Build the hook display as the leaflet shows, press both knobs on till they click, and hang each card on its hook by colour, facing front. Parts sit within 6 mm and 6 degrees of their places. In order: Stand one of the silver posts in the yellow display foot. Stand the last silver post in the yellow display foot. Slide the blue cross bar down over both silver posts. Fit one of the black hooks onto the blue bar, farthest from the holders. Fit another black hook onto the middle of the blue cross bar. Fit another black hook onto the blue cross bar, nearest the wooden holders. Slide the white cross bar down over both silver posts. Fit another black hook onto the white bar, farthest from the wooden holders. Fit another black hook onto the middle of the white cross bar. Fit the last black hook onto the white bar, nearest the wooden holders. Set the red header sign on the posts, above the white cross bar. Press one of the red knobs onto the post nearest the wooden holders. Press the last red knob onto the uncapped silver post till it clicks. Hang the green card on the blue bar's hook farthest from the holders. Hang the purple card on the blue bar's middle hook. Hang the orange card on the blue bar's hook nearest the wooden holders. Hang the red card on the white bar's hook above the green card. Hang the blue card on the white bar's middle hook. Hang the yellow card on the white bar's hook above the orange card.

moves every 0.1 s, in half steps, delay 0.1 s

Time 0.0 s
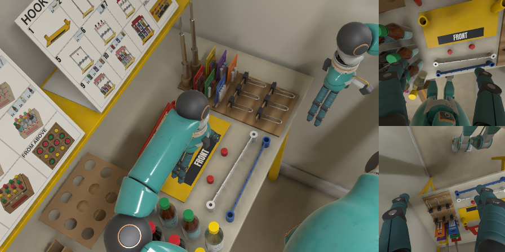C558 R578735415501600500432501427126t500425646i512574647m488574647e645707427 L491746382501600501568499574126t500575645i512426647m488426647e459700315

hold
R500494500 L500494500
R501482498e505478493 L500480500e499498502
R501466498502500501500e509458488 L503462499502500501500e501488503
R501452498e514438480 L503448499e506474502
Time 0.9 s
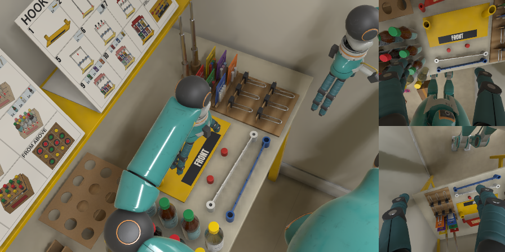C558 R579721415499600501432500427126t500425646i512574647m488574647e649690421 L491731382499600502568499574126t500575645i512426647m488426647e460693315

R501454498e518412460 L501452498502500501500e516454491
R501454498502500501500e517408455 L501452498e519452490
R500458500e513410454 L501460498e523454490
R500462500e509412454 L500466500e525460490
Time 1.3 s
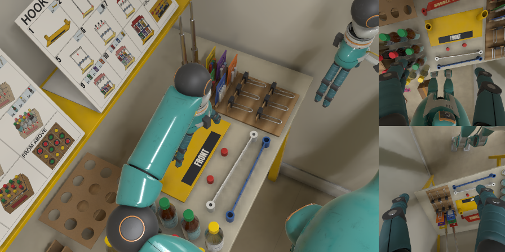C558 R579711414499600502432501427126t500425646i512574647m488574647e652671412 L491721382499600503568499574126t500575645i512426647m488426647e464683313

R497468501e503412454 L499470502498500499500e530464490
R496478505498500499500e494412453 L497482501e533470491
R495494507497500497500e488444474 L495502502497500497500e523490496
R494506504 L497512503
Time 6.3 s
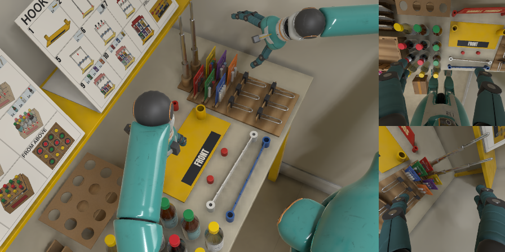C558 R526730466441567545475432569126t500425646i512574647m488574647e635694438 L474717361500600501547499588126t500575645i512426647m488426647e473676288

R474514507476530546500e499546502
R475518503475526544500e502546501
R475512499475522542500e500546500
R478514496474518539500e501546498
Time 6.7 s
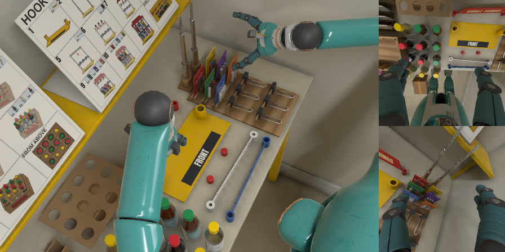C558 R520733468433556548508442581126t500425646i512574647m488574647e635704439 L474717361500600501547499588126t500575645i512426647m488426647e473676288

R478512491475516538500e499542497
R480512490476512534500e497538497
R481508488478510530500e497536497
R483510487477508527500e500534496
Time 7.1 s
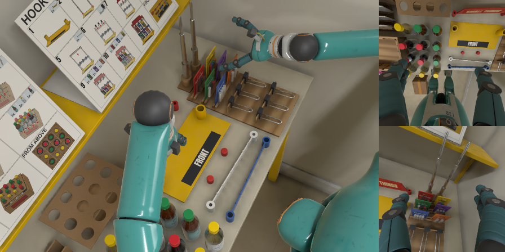C558 R515735466423543548535466587126t500425646i512574647m488574647e634713439 L474717361500600501547499588126t500575645i512426647m488426647e473675288

R483504487481506527500e498528495
R487506489483506521500e497522497
R489506489485504518500e497522497
R491504490487502517500e495520496
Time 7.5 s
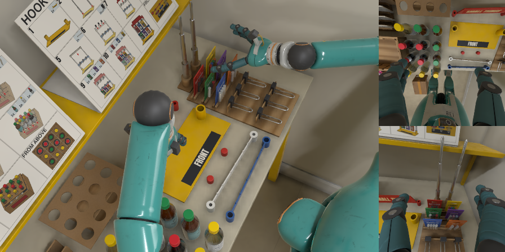C558 R512737464419536546544485589126t500425646i512574647m488574647e633719438 L474717361500600501547499588126t500575645i512426647m488426647e474676288

R493502491491502514500e497514497
R494502493493502508500
R497502497494500504500
hold
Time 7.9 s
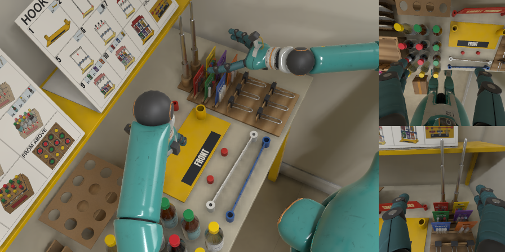C558 R509737462416531545547499589126t500425646i512574647m488574647e633723437 L474717361500600501547499588126t500575645i512426647m488426647e473676288

R500500500
hold
hold
R497502501t500501500i500499500m500499500 L500500500500498500500
R488516508501502503500t500509500i500491500m500491500 L497500497503490497500
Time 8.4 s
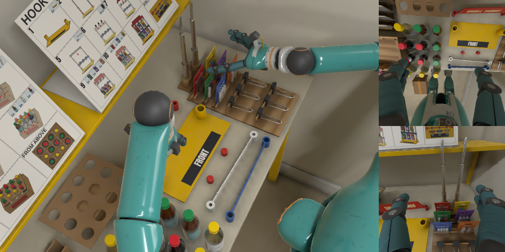C558 R509738462416531544546500589126t500425646i512574647m488574647e633723437 L474717361500600501547499588126t500575645i512426647m488426647e473676288

R476532519502502505500t500512500i500488500m500488500 L495502492507482492500
R463546529504500506500t500511500i500489500m500489500 L492504488510474491500
R455554534503500508500t500508499i500490499m500490499e457560490 L492504488512468490500
R450558535505500508500t500506500i500489500m500489500e452562486 L493502491515468489500
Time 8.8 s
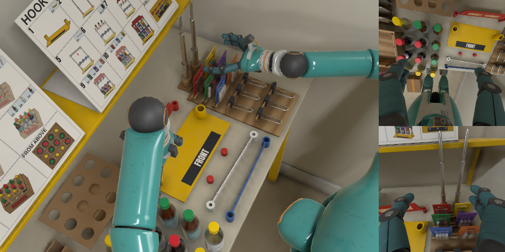C558 R504744465415528545547500588108t500437646i512562647m488562647e628731436 L473717360504600506536493593126t500575645i512426647m488426647e472677284

R452554531505500508500t500506500i500489500m500489500 L493502491513468488500
R460542525504500506500t500506500i500488500m500488500 L494502489512468490500
R469532520502500505500t500507500i500489500m500489500 L495504490512468490500
R481514510t500508500i500489500m500489500 L494504489513468488500
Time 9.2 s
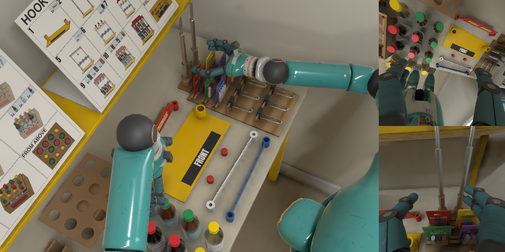C558 R494755472414522546547500588087t500444646i512548647m488548647e618743433 L472718358509598517511482598126t500575645i512426647m488426647e469679275

Rt500509500i500488500m500488500 L492504488513468488500
Rt500509500i500488500m500488500 L492504486512468490500
Rt500509500i500488500m500488500 L492504486512468490500
Rt500509500i500489500m500489500 L492504486512468490500
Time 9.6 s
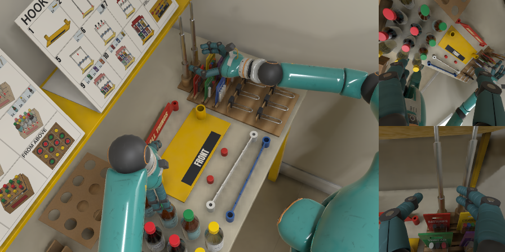C558 R492757473413520546547500588063t500455646i512535647m488534647e616746432 L471719356512595529486472595126t500575645i512426647m488426647e467682266

Rt500511500i500494500m500494500 L492504486513468488500
Rt500512500i500496500m500496500 L490504486513468488500
Rt500512500 L491506484512468490500
Rt500506498i500494498m500494498 L491504484512468490500
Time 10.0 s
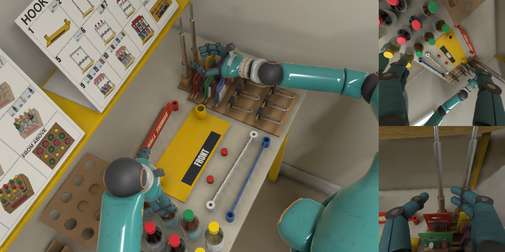C558 R492757473413520546547500588043t500465646i512525647m488525647e616746432 L469719354511591540464467587126t500575645i512426647m488426647e466685257

Rt500503500i500499500m500499500 L490504486512468490500
Rt500502500i500501500m500501500 L490504486512468490500
L492506486513468488500
Rt500501500 L493504485513468488500
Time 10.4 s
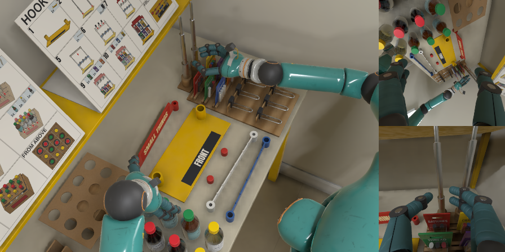C558 R492757473413520546547500588031t500474645i512522646m488522646e616746432 L467720350507586551439463570126t500575645i512426647m488426647e467687247

L491504484512468490500
L490504486512468490500
L490506486512468490500
L490504486511472489500e511496466
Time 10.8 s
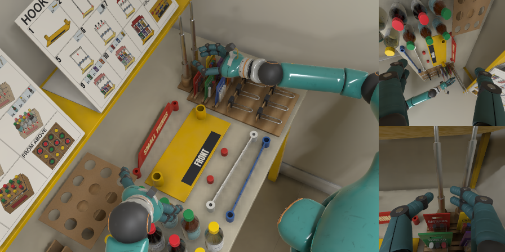C558 R492756473413520546547500588032t500475645i512524646m488524646e616746432 L465721347500580560422463550126t500575645i512426647m488426647e469688239

L494504487509478493500
L497502492506486496500
hold
hold
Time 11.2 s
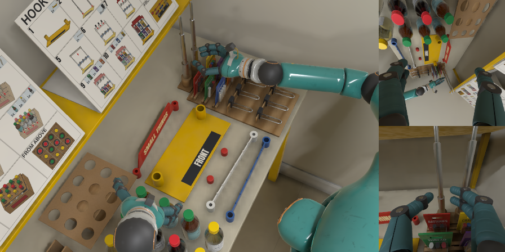C558 R492756473413520546547500588032t500475645i512524646m488524646e616746432 L463722345494576565412465533126t500575645i512426647m488426647e471688233

hold
hold
R485504507
R466510515500498500500
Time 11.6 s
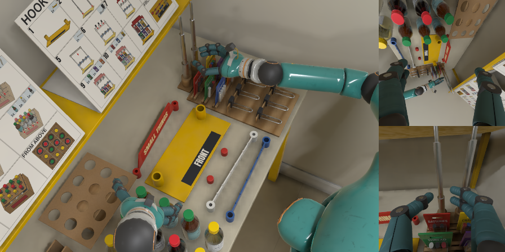C558 R492757473413520546547500588032t500475645i512524646m488524646e616746432 L463722345494576565412465533126t500575645i512426647m488426647e471688233

R459514518
R461512519501498498500
R468510516
R476504512
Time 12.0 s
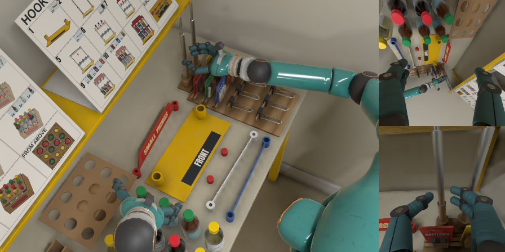C558 R483759477413521545545499589032t500475645i512524646m488524646e608746433 L463722345494576565412465533126t500575645i512426647m488426647e471688233

R487502506
hold
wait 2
Rt500505500i500495500m500495500
hold
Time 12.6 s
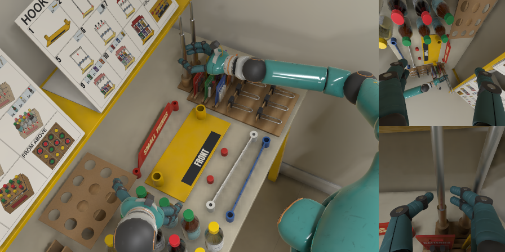C558 R481760478413521545545499589032t500475645i512524646m488524646e604746433 L463722345494576565412465533126t500575645i512426647m488426647e471688233

Rt500505500i500495500m500495500
Rt500505500i500495500m500495500
Rt500505500i500495500m500495500
Rt500505500i500495500m500495500
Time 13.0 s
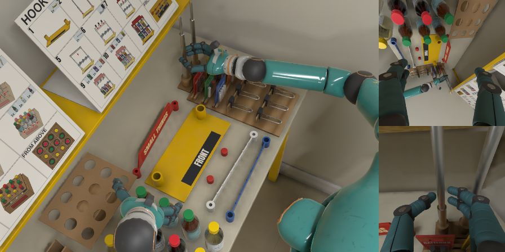C558 R481760478413521545545499589021t500480645i512519646m488519646e604746433 L463722345494576565412465533126t500575645i512426647m488426647e471688233

Rt500505500i500495500m500495500
Rt500505500i500495500m500495500
Rt500501500i500499500m500499500
Rt500510496i500493497m500493497
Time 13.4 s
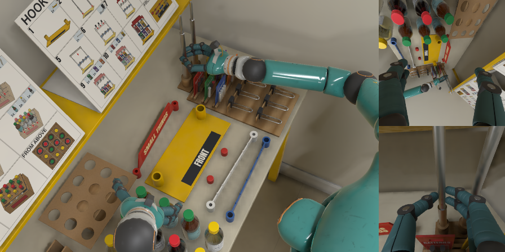C558 R481760478413521545545499589011t500485646i512514647m488513647e604746433 L463722345494576565412465533126t500575645i512426647m488426647e471688233

Rt500519490i500485493m500486493
Rt500525486i500480491m500481491
R500496500
R500490500t500524487
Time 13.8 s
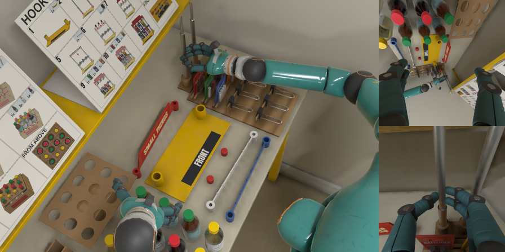C558 R481760478413521545545499589008t500487645i512513646m488512646e604746433 L463722345494576565412465533126t500575645i512426647m488426647e471688233

R500476500i500480491e504480512
R500462500
R500452500
R500450500
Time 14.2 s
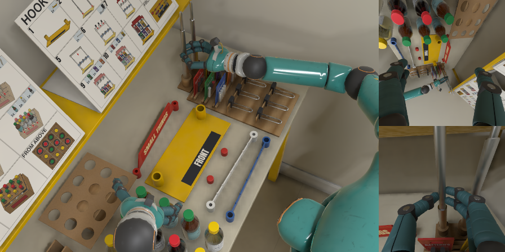C558 R481755478413521545545499589008t500487645i512513646m488512646e604742435 L463722345494576565412465533126t500575645i512426647m488426647e470688233

R501452498
R500454489499498502500
R500452472
R497448447501496503500e506484507
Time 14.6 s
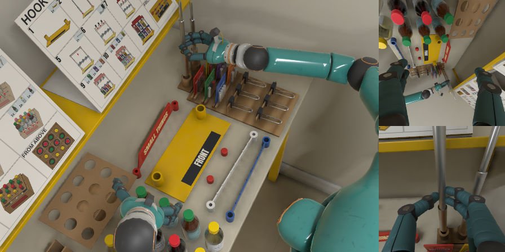C558 R481745478413521544545499589008t500487645i512513646m488512646e605736438 L463722345494576565412465533126t500575645i512426647m488426647e471688233

R493450424501496503500e501494503
R486462407501496503500e491510496
R481480399499494502500e478524490
R479494398e470532484
